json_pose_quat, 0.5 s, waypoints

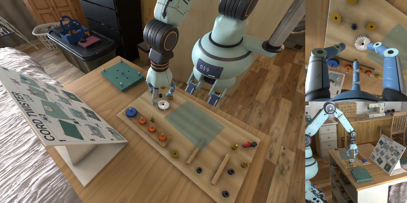R 439 -57 874, 1 0 -100, 13 99 0, 61, tips 0 -38 147, 33 20 147, -33 20 147. Base. Camera 741 173 1306, -47 -42 -78, -64 76 -2
{"arm": {"position": [0.439, -0.057, 0.874], "rotation": [0.003, 0.066, 0.998, -0.002], "gripper": 0.061, "thumb": [0.000, -0.038, 0.147], "index": [0.033, 0.020, 0.147], "middle": [-0.033, 0.020, 0.147]}, "base": [0.000, 0.000, 0.000]}

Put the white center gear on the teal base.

{"arm": {"position": [0.429, -0.041, 0.869], "rotation": [0.002, 0.066, 0.998, -0.001], "thumb": [0.000, -0.039, 0.147], "index": [0.034, 0.019, 0.146], "middle": [-0.034, 0.020, 0.147]}}
